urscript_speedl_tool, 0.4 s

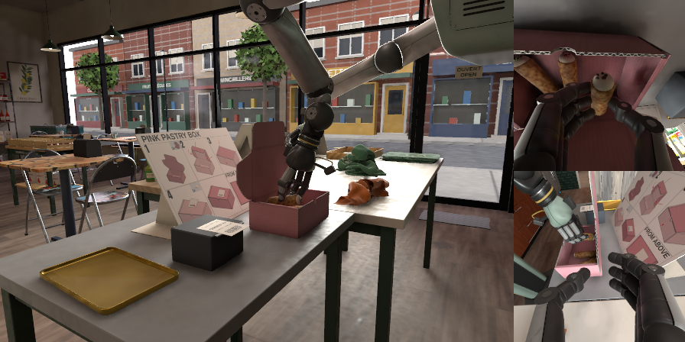R 139 126 1149, -46 49 -74, -85 1 53, 27, tips 0 -23 145, 23 22 146, 0 22 146, -23 22 146. L 79 227 913, -36 93 6, -52 -15 -84, 22, tips 0 22 144, 23 -18 146, 0 -18 146, -23 -12 146. Base. Camera 1115, 0 17 99, 100 1 0

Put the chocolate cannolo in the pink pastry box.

speedl(in_tool([0.001, 0.000, 0.001, 0.00, 0.00, 0.00]), a=5) # right
rq_move(200) # right
set_thumb([0.000, 0.000, 0.000]) # right
set_index([0.000, 0.000, 0.000]) # right
set_middle([0.000, 0.000, 0.000]) # right
set_ring([0.000, 0.000, 0.000]) # right
speedl(in_tool([0.030, -0.011, 0.103, 0.01, 0.00, 0.00]), a=5) # left
rq_move(239) # left
set_thumb([0.000, 0.000, 0.000]) # left
set_index([0.000, 0.000, 0.000]) # left
set_middle([0.000, 0.000, 0.000]) # left
set_ring([0.000, 0.000, 0.000]) # left
set_base([0.000, 0.000, 0.000])
